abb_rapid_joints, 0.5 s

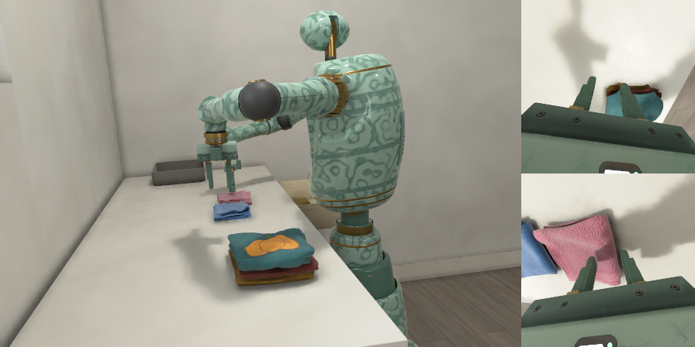R joints 69 34 -79 86 108 -93 54, 488 -148 841, -10 21 -97, 37 -90 -23, 41. L joints 108 73 -107 128 -123 100 -53, 369 317 980, 0 0 -100, -97 -23 0, 41. Torso joints 334. Base. Camera -66 1510 1282, 25 -94 -22, -97 -24 -6
T_ROB_R: MoveAbsJ [68.8,34.4,-78.7,86.2,107.5,-93.3,54.3], vmax, fine, tool0;
T_ROB_R: g_MoveTo 41.0;
T_ROB_L: MoveAbsJ [107.6,73.4,-107.0,128.5,-122.6,99.6,-52.5], vmax, fine, tool0;
T_ROB_L: g_MoveTo 41.1;
Set_torso [333.8];
Set_base [0.0,0.0,0.0];

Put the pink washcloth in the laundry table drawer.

T_ROB_R: MoveAbsJ [67.7,33.8,-78.7,85.3,106.0,-91.9,53.5], vmax, fine, tool0;
Set_base [-0.1,0.0,0.0];
